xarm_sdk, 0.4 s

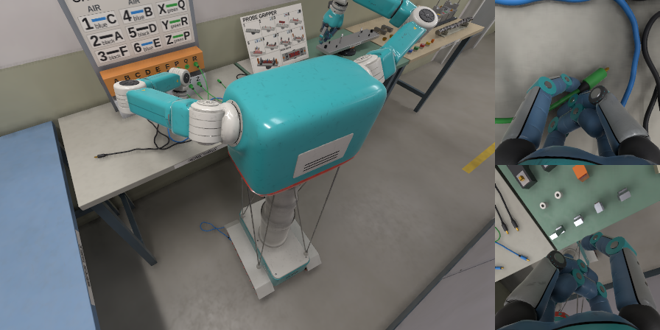R 400 -405 1118, 19 7 -98, -92 -33 -20, 0, tips 0 18 95, 15 0 123, 0 -16 67, -15 0 123. L 445 293 850, -30 25 -92, -72 58 39, 0, tips 0 -18 95, 5 0 120, 0 16 67, -6 0 120. Base. Camera -424 404 1597, 55 -29 -78, -45 -89 1
right.set_servo_cartesian([400.0, -404.9, 1117.7, -168.3, 0.1, -70.3])
right.set_gripper_position(0)
right.move_thumb(0.0, 18.1, 95.4)
right.move_index(15.4, 0.0, 123.0)
right.move_middle(0.0, -16.2, 66.8)
right.move_ring(-15.4, 0.0, 123.0)
left.set_servo_cartesian([445.0, 292.8, 850.1, 157.0, 0.1, -128.9])
left.set_gripper_position(0)
left.move_thumb(0.0, -17.9, 95.3)
left.move_index(5.2, 0.0, 120.3)
left.move_middle(0.0, 16.0, 66.9)
left.move_ring(-6.3, 0.0, 120.3)
base.move(0.0, 0.0, 0.0)

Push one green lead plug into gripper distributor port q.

right.set_servo_cartesian([400.5, -404.4, 1117.7, -168.3, 0.1, -70.3])
right.move_thumb(0.0, 23.4, 84.5)
right.move_index(15.3, 0.0, 123.0)
right.move_middle(0.0, -16.0, 75.4)
right.move_ring(-15.3, 0.0, 123.0)
left.set_servo_cartesian([444.8, 292.9, 847.5, 156.9, 0.0, -128.9])
left.move_thumb(0.0, -23.8, 84.8)
left.move_index(11.7, -0.5, 124.0)
left.move_middle(0.0, 16.6, 75.9)
left.move_ring(-14.5, -0.5, 125.1)
